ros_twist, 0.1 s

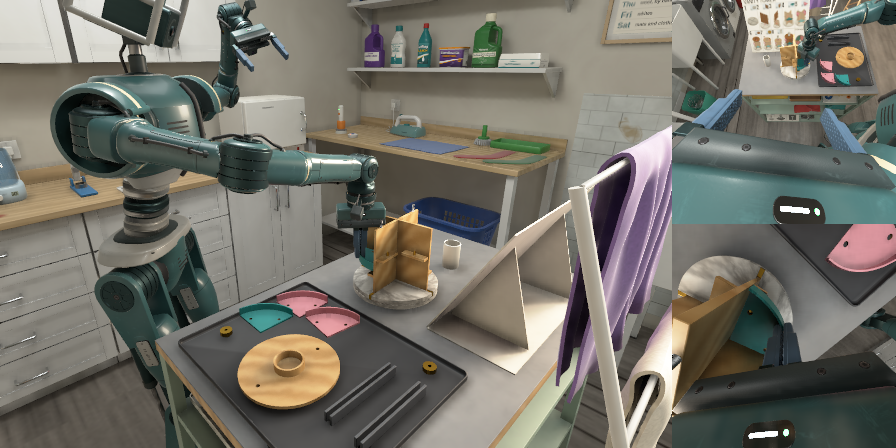R 547 -97 102, 0 0 -100, -99 -12 0, 2. L 276 283 538, 61 -48 -63, -75 -61 -26, 110. Base. Camera 535 -978 532, -5 93 -37, 100 5 -1

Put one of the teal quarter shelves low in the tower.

right_twist: {linear: {x: -0.006, y: 0.004, z: -0.034}, angular: {x: 0.00, y: 0.00, z: 0.00}}
right_gripper: {position: 0.000}
left_twist: {linear: {x: 0.000, y: 0.000, z: 0.000}, angular: {x: 0.00, y: 0.00, z: 0.00}}
left_gripper: {position: 0.110}
cmd_vel: {linear: {x: 0.000, y: 0.000}, angular: {z: 0.00}}
